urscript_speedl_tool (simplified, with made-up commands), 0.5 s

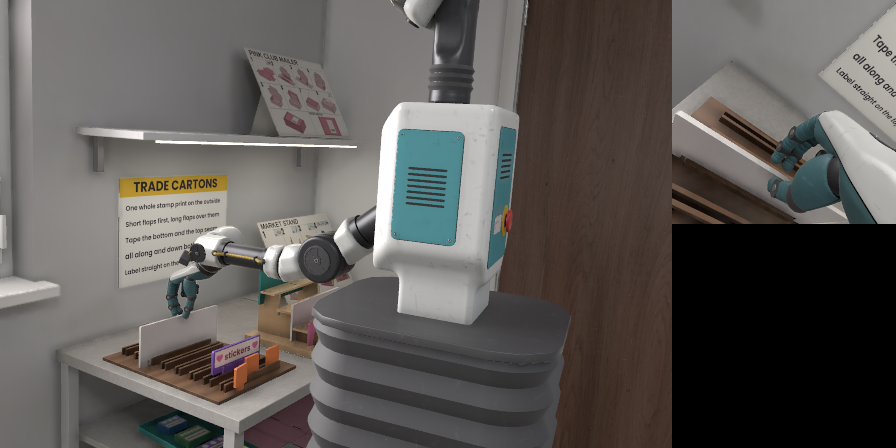R -352 457 1464, -7 100 4, -84 -8 54, 14, tips 15 33 125, 24 61 125, 6 61 125, -10 40 66, -21 39 59. Base. Camera 575, 1 15 99, 100 -6 0

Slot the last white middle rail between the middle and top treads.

speedl(in_tool([0.000, -0.002, 0.024, 0.00, 0.00, 0.00]), a=5)
rq_move(227)
set_thumb([0.000, 0.006, 0.000])
set_index([0.000, -0.006, 0.000])
set_middle([0.001, -0.007, 0.000])
set_ring([0.000, 0.000, 0.000])
set_little([0.000, 0.000, 0.000])
set_base([0.000, 0.000, 0.000])
